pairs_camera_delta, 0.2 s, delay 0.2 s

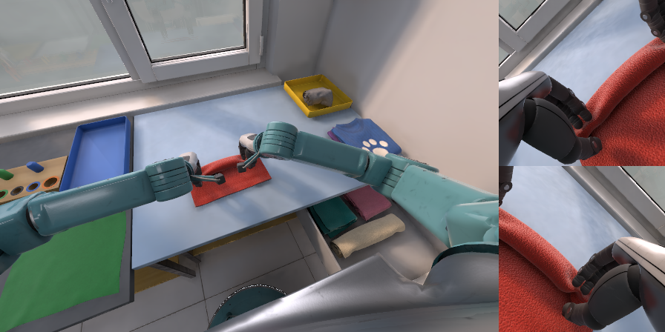R -5 -17 585, -6 56 82, -40 -77 50, 24, tips 15 28 124, 21 66 125, 5 66 126. L -156 36 550, 3 52 85, 30 81 -51, 24, tips 15 -27 124, 21 -66 126, 4 -66 126. Base. Head -20 54. Camera 1205, 0 -58 -81

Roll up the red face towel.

R: position x=-5 y=-17 z=-9 rotation rx=-7.0 ry=+2.3 rz=-1.7 grip=-1 thumb thumb_x=+0 thumb_y=+0 thumb_z=+0 index index_x=+0 index_y=+0 index_z=+0 middle middle_x=+0 middle_y=+0 middle_z=+0 | L: position x=+0 y=+1 z=+1 rotation rx=-0.1 ry=+0.0 rz=+0.0 grip=+1 thumb thumb_x=+0 thumb_y=+1 thumb_z=+0 index index_x=+0 index_y=+0 index_z=-1 middle middle_x=+1 middle_y=+0 middle_z=-1 | base forward=+0 left=+0 turn_left=+0.0
